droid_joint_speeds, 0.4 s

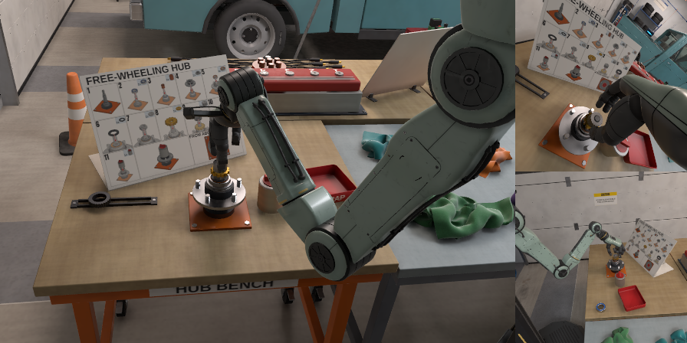R joints 1 16 114 -19 -97 25, 626 -61 166, 1 1 -100, 83 -56 0, 44, tips 20 25 148, 31 88 150, 8 88 150, -13 48 80. Torso joints 691. Camera -103 557 774, 58 -59 -56, -68 -73 7

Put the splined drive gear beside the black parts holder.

[-0.01, -0.04, -0.05, -0.03, 0.08, 0.05, 0.71, 0.000, 0.012, 0.000, 0.000, -0.015, 0.000, 0.000, -0.018, 0.000, 0.000, 0.000, 0.000, 0.000]
